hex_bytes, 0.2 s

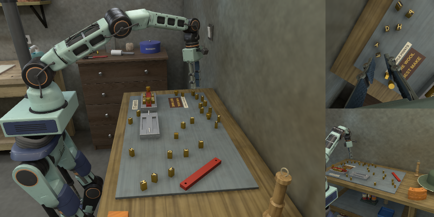R 153 421 1138, 10 99 -8, -61 0 -79, 28. Base. Camera 517, -1 44 90, 100 3 0

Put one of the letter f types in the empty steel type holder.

8117F9838800800800CBD800800800
